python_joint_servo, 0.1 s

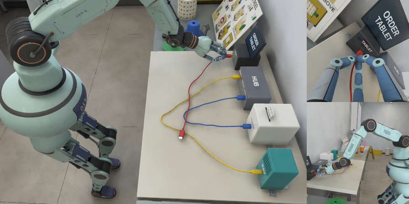R joints -29 59 88 40 -43 49, 669 281 55, 89 3 -46, 18 -94 29, 1, tips 0 -8 147, 6 3 145, -8 7 147. Torso joints 281. Base. Camera 434 -619 812, -7 63 -78, 100 5 -5
arm.servo_j([-0.511, 1.037, 1.533, 0.698, -0.742, 0.858])
arm.gripper.move(0.001)
arm.move_thumb(0.000, -0.008, 0.147)
arm.move_index(0.006, 0.003, 0.145)
arm.move_middle(-0.008, 0.007, 0.147)
torso.move(0.281)
base.move(0.000, 0.000, 0.000)

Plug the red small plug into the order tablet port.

arm.servo_j([-0.510, 1.036, 1.530, 0.700, -0.739, 0.854])
arm.gripper.move(0.000)
arm.move_thumb(0.000, -0.003, 0.144)
arm.move_index(0.001, 0.001, 0.142)
arm.move_middle(-0.001, 0.001, 0.143)
